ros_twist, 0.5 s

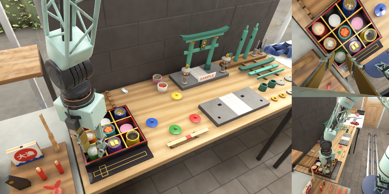R 337 -680 861, -1 0 -100, -71 70 1, 51. Base. Camera 349 -229 1468, -33 -68 -66, -90 43 1

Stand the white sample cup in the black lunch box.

twist: {linear: {x: -0.007, y: -0.004, z: 0.031}, angular: {x: 0.00, y: 0.00, z: 0.00}}
gripper: {position: 0.063}
cmd_vel: {linear: {x: 0.000, y: 0.000}, angular: {z: 0.000}}
